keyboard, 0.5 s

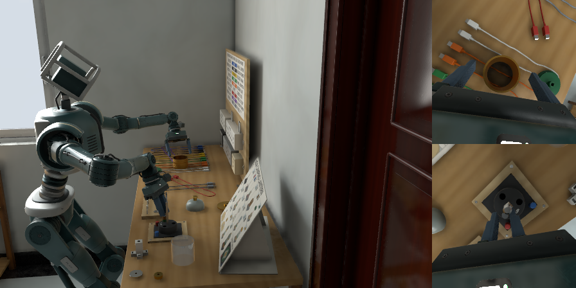R -210 725 1523, 31 94 -14, -39 0 -92, 23. L -207 722 2263, 23 83 -51, -91 0 -41, 109. Base. Camera 805, 0 29 96, 100 1 0

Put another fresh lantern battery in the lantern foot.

R> a15 r11 w79 i1 q16 j3 z5
